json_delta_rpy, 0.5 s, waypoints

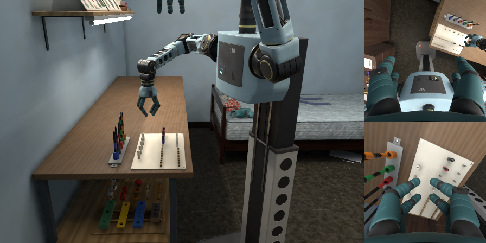R 350 -361 155, 0 -1 -100, -100 -7 0, 17, tips 19 -17 131, 19 17 131, -19 17 131, -19 -17 131. L 348 17 620, 0 0 -100, 0 -100 0, 112, tips 19 66 131, 19 -66 131, -19 -66 131, -19 66 131. Base. Camera 635 983 614, -30 -89 -35, -95 32 0

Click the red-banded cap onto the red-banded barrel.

{"right": {"position": {"x": -84.9, "y": -5.5, "z": -73.9}, "rotation": {"roll": 0.7, "pitch": 0.4, "yaw": 37.6}, "thumb": {"thumb_x": 0.0, "thumb_y": 0.1, "thumb_z": 0.0}, "index": {"index_x": 0.0, "index_y": 0.2, "index_z": 0.7}, "middle": {"middle_x": 0.0, "middle_y": 0.5, "middle_z": -0.3}, "ring": {"ring_x": 0.0, "ring_y": -0.3, "ring_z": -0.3}}, "left": {"position": {"x": -0.4, "y": 0.4, "z": 0.0}, "rotation": {"roll": 0.0, "pitch": -0.1, "yaw": 0.0}}, "base": {"forward": 0.3, "left": -0.7, "turn_left": 0.0}}
